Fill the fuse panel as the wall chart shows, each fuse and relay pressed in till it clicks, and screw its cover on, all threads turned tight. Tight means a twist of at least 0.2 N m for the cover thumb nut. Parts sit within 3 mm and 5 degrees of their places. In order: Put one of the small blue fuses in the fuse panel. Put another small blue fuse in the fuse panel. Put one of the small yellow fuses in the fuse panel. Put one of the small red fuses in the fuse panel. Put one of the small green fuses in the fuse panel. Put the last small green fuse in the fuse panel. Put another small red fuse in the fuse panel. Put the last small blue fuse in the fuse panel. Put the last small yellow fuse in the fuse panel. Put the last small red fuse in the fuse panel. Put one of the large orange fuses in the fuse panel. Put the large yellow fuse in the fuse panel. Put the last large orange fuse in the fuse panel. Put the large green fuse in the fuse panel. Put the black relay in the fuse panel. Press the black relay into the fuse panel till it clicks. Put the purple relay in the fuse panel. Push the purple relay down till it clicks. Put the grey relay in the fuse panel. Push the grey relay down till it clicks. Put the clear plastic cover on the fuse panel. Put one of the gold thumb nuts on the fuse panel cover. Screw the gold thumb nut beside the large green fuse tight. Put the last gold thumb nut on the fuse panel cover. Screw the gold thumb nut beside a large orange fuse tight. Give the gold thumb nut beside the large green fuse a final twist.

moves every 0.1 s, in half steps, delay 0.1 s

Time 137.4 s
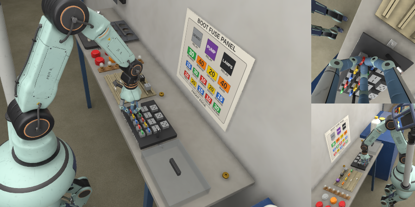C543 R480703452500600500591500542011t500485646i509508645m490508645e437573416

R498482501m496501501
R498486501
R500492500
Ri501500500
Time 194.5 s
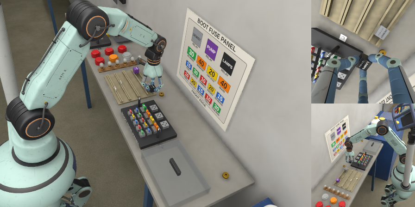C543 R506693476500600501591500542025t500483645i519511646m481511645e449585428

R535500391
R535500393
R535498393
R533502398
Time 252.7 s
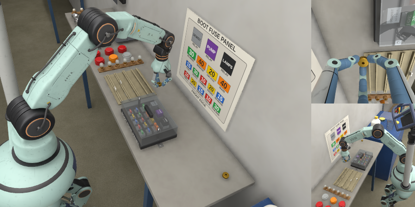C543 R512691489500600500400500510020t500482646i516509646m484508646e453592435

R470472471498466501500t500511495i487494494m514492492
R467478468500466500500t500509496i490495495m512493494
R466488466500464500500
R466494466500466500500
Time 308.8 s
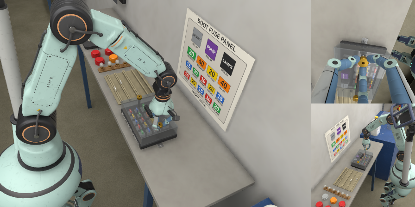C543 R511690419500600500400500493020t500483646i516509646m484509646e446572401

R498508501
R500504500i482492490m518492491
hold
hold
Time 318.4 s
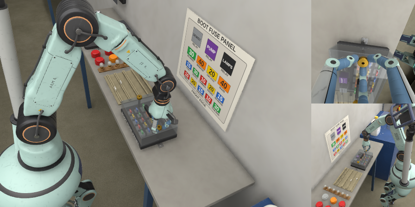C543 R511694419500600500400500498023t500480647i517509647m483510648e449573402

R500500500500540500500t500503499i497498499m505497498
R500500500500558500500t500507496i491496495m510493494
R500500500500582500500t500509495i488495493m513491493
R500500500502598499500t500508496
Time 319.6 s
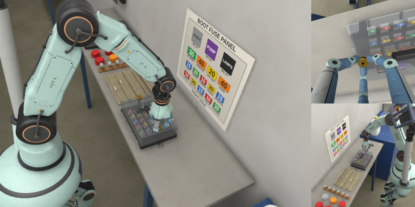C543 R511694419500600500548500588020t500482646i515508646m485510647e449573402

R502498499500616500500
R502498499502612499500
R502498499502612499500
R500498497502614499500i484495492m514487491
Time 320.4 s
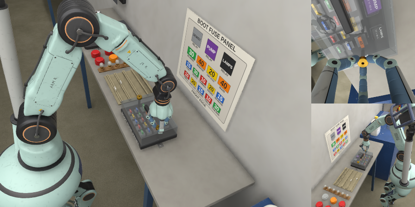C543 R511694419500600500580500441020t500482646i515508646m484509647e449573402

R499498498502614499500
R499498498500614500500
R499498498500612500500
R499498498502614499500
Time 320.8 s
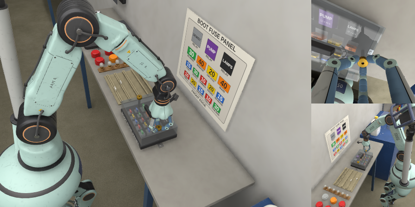C543 R511694419500600500509500400020t500482646i515508646m484509647e449573402

R500498500502614499500
R500498500501612502500
R500498500501604502500
R500498500500590500500
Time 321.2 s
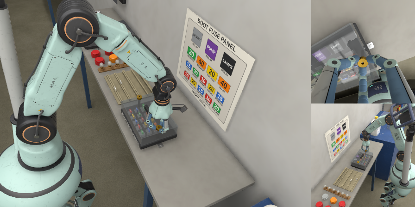C543 R511694419499600500433500425020t500482646i514509646m484509647e449573402

R500498500500570500500
R500498500500546500500
R500498500500524500500t500508497i489497495m510491494
hold
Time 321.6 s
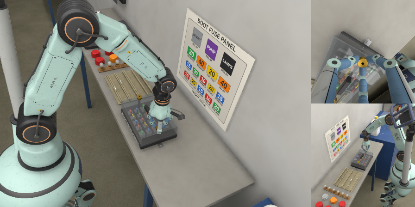C543 R511694419499600500410500456020t500482646i514509646m484509647e449573402

Rm511490494
hold
hold
hold
R500498503
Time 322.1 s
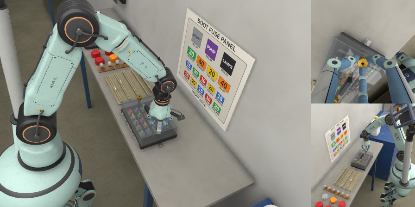C543 R511694419499600500410500456020t500482647i514509646m483509647e449573402

hold
Ri489495494m513491493
Rt500510495i488494493m514490492
Rt500511495i486493493m516489491
Ri486493492
R498496501t500506498i493496497m508494496
Rt500499500i500500501m499500500
R498498501499492498500t500498500i502501500m498501500
R500498503499482498500t500496500i503502500m496502500
R500498500500468500500t500494500i506504499m494503500
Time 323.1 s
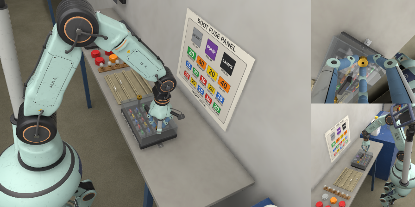C543 R511694419500600500413500450026t500479647i517511647m481510647e449573402

R500500500500450500500i506503499m496503500
R500500500500430500500
R500500500500410500500i502500500
R500500500500394500500
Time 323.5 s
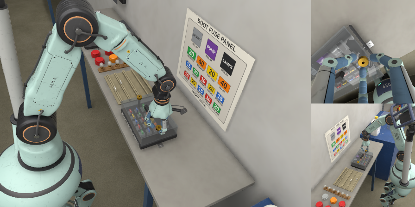C543 R511694419500600500449500414036t500474647i522513646m477513647e449573402

R500500500498390501500
R500500500498388501500
R500500500500386500500
R500500500500388500500
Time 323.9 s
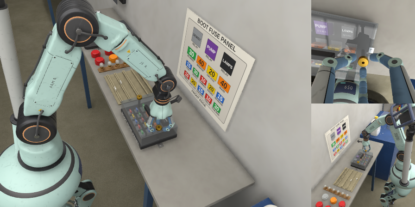C543 R511694419500600500529500404036t500474647i523513646m477513647e449573402

R500500500499386498500
R500500500499386498500
R500500500498386501500
R500500500498386501500
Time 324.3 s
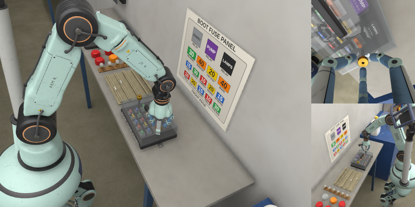C543 R511694419500600500595500468036t500474647i523513646m477513647e449573402

R500500500500386500500
R500500500500386500500
R500500500498388501500
R500500500497386500500
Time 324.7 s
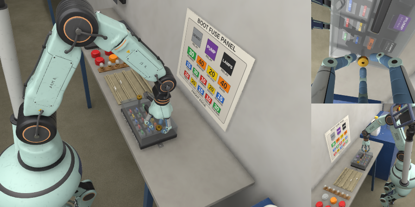C543 R511694419500600500591500541036t500474647i523513646m477513647e449573402

R500500500499386498500
R500500500500386500500
R500500500498384501500
R500500500498386501500
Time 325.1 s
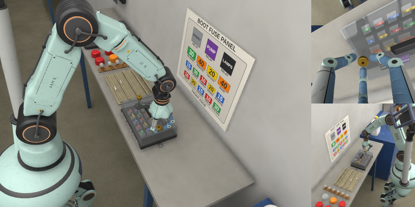C543 R511694419500600500529500596036t500474647i523513646m477513647e449573402

R500500500500386500500
R500500500499386498500
R500500500499388498500
R500500500498388501500
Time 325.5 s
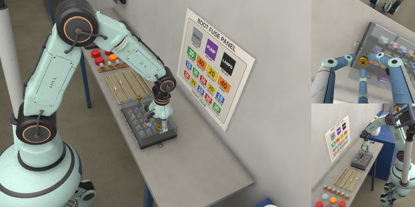C543 R511694419500600500447500585036t500474647i523513646m477513647e449573402

R500500500498386501500
R500500500500392500500
R500500500499400498500
R500500500499420498500
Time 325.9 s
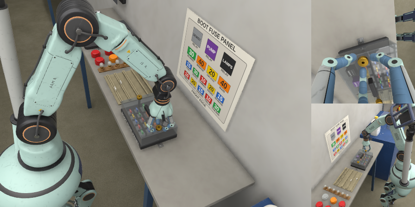C543 R511694419500600500402500521036t500474647i523513646m477513647e449573402

R500500500500442500500
R500500500500466500500
R500500500500486500500
hold
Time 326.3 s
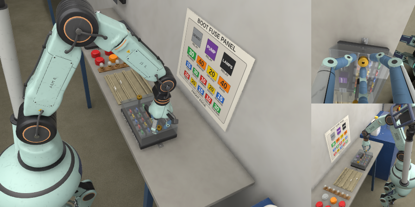C543 R511694419500600500400500492036t500474647i523513646m477513647e449573402

R500500500500500500500
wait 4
R500502500
hold
hold
hold
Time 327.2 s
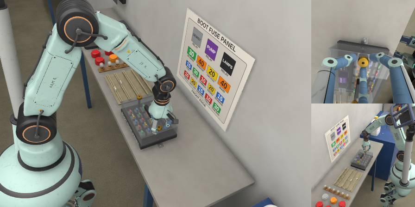C543 R511694419500600500400500492036t500474647i523513646m477513647e449573402

Rt500506500i496498501m505497500
R500500500500502500500
R500500500500504500500t500506500i496498500m505497500
R500500500500506500500t500506500i494497500m506497500
R500500500500514500500t500506500m506497500
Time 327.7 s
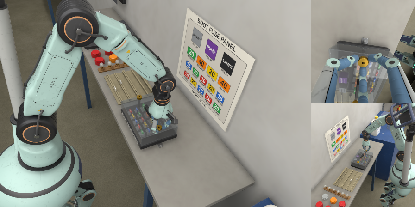C543 R511694419500600500400500495024t500481647i518510647m483510647e449573402

R499500498500524500500t500500499i495497499m503498499
R499500498500540500500t500505497i494496496m506496496
R500500500500558500500t500510495i488494493m512492493
R500500500501582502500t500515493i485492491m516490490
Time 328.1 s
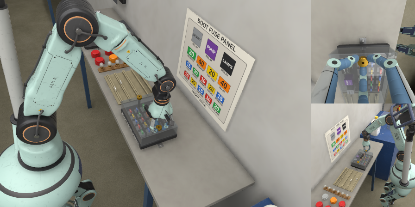C543 R511694419500600500403500524021t500481647i516509647m485509647e449573402

R500498500503600500500t500514494
R500498500502608499500m515491491
R499498498500612500500
R499498498501614502500m515490492
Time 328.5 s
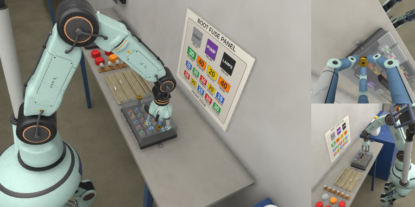C543 R511694419500600500448500585020t500482647i516509646m485509647e449573402

R500498500501614502500
R500498500500614500500
R500498500500614500500
R500498500502614499500
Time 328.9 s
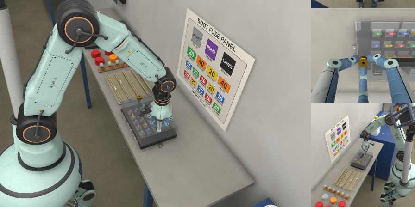C543 R511694419500600500529500596020t500482647i516509646m485509647e449573402

R500498500502614499500
R500498500503612500500
R500498500503614500500
R500498500500614500500
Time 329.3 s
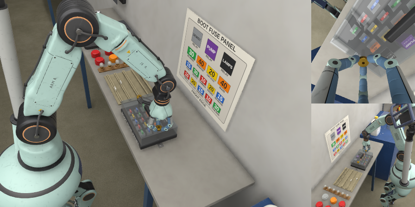C543 R511694419500600500595500532020t500482647i516509646m485509647e449573402

R500498500500614500500
R500498500502614499500m514489491
R500498500502612499500
R500498500503614500500
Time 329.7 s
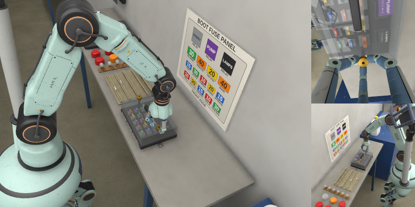C543 R511694419500600500587500450020t500482647i516509646m485509647e449573402

R500498500503614500500
R500498500500614500500
R500498500500614500500
R500498500502612499500
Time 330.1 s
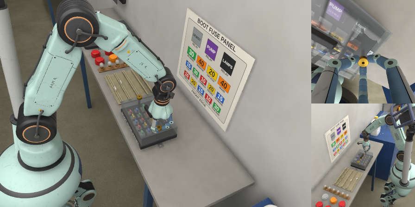C543 R511694419500600500530500405020t500482647i516509646m485509647e449573402

R500498500502614499500
R502498499500612500500
R502498499500610500500
R500498500500602500500
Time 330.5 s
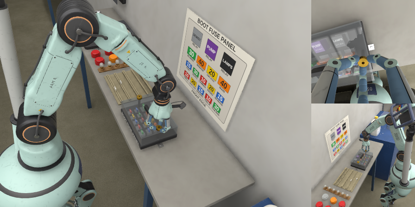C543 R511694419500600500449500414020t500482647i516509646m485508647e449573402

R500498500502590499500
R502498499502570499500
R502496499500548500500
R500498500500524500500i486490492
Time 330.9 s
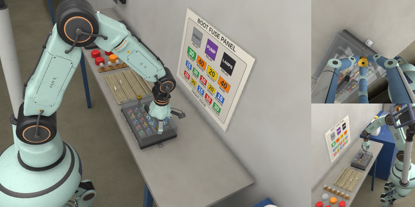C543 R511694419500600500412500452020t500482647i516509646m485508647e449573402

R500498500500508500500
hold
hold
R502498499500498500500t500510496i490493495m511492494
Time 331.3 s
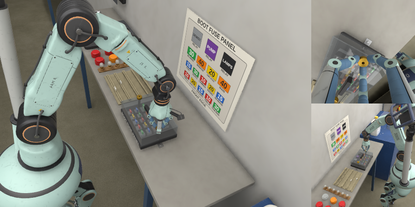C543 R511694419500600500410500455020t500482647i516509646m485508647e449573402

R502498499500496500500t500503498i496497498m504497498
R500498500500488500500t500499500i501500500m499500500
R500498500500476500500t500497500i503501500m498501500
R500498500500460500500t500495500i504502500m496502500
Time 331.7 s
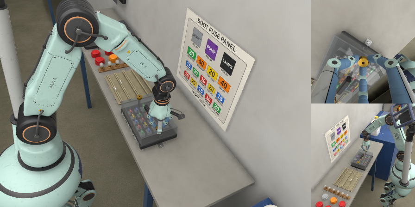C543 R511694419500600500415500447024t500480647i518510647m483509647e449573402

R499498498500440500500t500493499i506503499m494504499
R499500498497418500500t500495500i504502500
R500500500497402500500t500498500m497502500
R501500502500392500500
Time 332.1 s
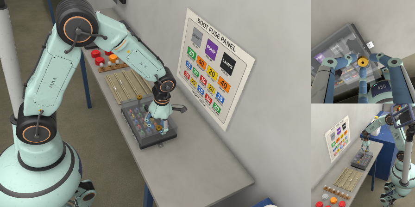C543 R511694419500600500459500409036t500474647i522513646m477513646e449573402

R500500500500390500500
R499502498498388501500
R500500500498386501500m501500500
R501500502500386500500
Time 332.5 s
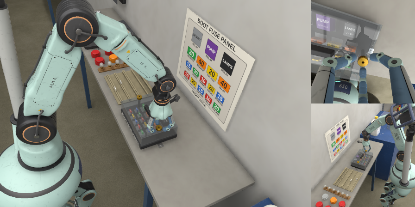C543 R511694419500600500549500413036t500474647i523513647m477513647e449573402

R500500500500388500500
R499500498500386500500
R500500500499386498500
R500500500499388498500
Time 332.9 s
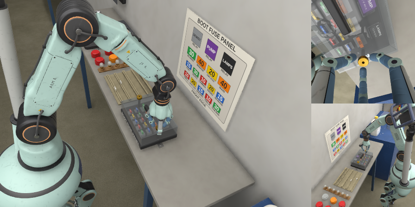C543 R511694419500600500595500469036t500474647i523513647m478513647e449573401

R500500500498384501500
R500500500498386501500
R500500500500388500500
R500500500499388498500
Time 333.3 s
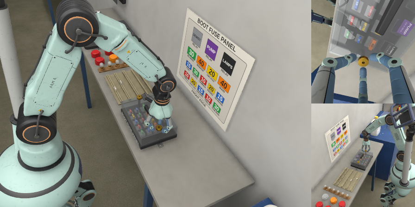C543 R511694419500600500586500551036t500474647i523513647m478513647e449573401

R500500500497386500500
R500500500498384501500
R500500500498388501500
R500500500499388498500
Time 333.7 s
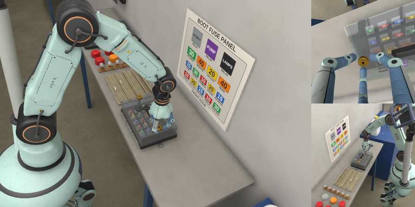C543 R511694419500600500517500598036t500474647i523513647m478513647e449573402

R500500500500388500500
R500500500498388501500
R501500502499388498500
R500500500499386498500
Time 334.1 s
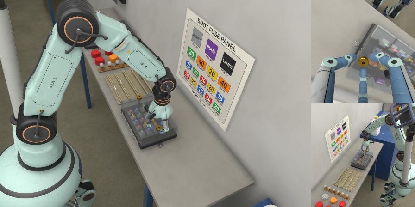C543 R511694419500600500438500578036t500474647i523513647m478513647e449573402

R500500500498388501500
R500500500498398501500
R500500500500410500500
R500500500500430500500
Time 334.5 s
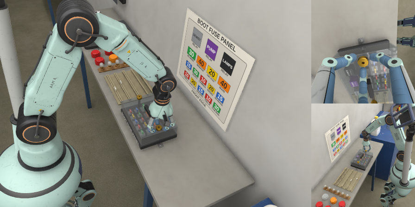C543 R511694419500600500401500514036t500474647i523513647m478513647e449573402

R500500500500452500500
R500500500500476500500
hold
hold
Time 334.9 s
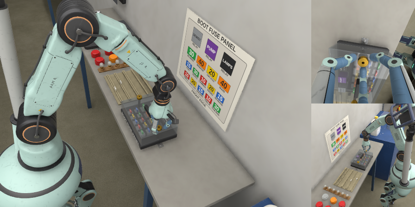C543 R511694419500600500400500491036t500474647i523513647m478513647e449573402

Rt500505500i496498500m505497500
R500500500500504500500
Rt500505500i495498500m505497500
R500500500500506500500t500505500i495498500m505497500
R500500500500514500500t500505500i496497500m505497500
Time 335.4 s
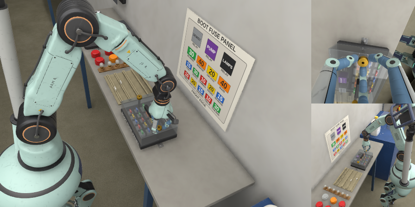C543 R511694419500600500400500493025t500480647i518511647m482510647e449573402

R500500500500524500500t500503500i496497500m500500499
R500500500500542500500t500503498i496498498m505497497
R500500500500560500500t500507496i490496495m510493494
R500500500502580499500t500509496i488495494m513492494
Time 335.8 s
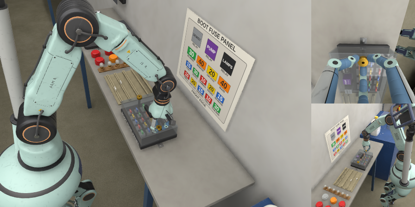C543 R511694419500600500402500518022t500481647i517509647m484510647e449573402

R500500500502596499500m512493494
R500500500500608500500t500509496i488495494m512493494
R500500500501612502500t500510495i486494493m513492493
R500498500501614502500t500511495i485493492m515491492
